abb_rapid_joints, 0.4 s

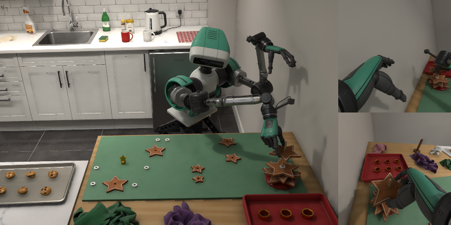R joints 122 29 -97 52 61 -83 105, 763 -307 175, 45 13 -89, 28 -96 0, 44, tips 16 8 124, 15 88 125, 6 45 63, -10 43 56, -22 42 51. L joints 94 -9 -16 102 10 -108 37, 546 4 391, 51 -38 -77, -84 -6 -53, 96, tips 15 12 123, 21 -106 124, 4 -106 125, -12 -107 122, -28 -104 102. Torso joints 167. Base. Camera 1372 -1542 1093, -63 60 -49, 70 71 -3
T_ROB_R: MoveAbsJ [122.4,28.7,-96.6,51.9,61.2,-82.5,104.6], vmax, fine, tool0;
T_ROB_R: g_MoveTo 43.8;
T_ROB_R: Set_thumb [15.7,7.6,124.3];
T_ROB_R: Set_index [14.9,87.5,125.3];
T_ROB_R: Set_middle [6.3,45.3,62.9];
T_ROB_R: Set_ring [-10.1,42.8,56.0];
T_ROB_R: Set_little [-21.8,41.9,51.3];
T_ROB_L: MoveAbsJ [94.3,-8.7,-15.9,101.6,9.5,-108.0,37.2], vmax, fine, tool0;
T_ROB_L: g_MoveTo 96.0;
T_ROB_L: Set_thumb [15.2,12.0,123.1];
T_ROB_L: Set_index [21.1,-105.7,124.2];
T_ROB_L: Set_middle [4.0,-106.3,125.3];
T_ROB_L: Set_ring [-12.5,-106.9,121.5];
T_ROB_L: Set_little [-28.1,-104.4,102.2];
Set_torso [167.3];
Set_base [0.0,0.0,0.0];

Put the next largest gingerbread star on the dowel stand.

T_ROB_R: MoveAbsJ [116.9,32.4,-96.9,58.9,57.9,-79.9,110.7], vmax, fine, tool0;
T_ROB_R: g_MoveTo 28.8;
T_ROB_R: Set_thumb [17.6,26.7,123.3];
T_ROB_R: Set_index [16.1,69.2,125.1];
T_ROB_R: Set_middle [6.3,44.6,62.6];
T_ROB_R: Set_ring [-10.6,42.3,56.5];
T_ROB_R: Set_little [-21.4,41.7,51.5];
T_ROB_L: Set_thumb [15.1,12.0,123.1];
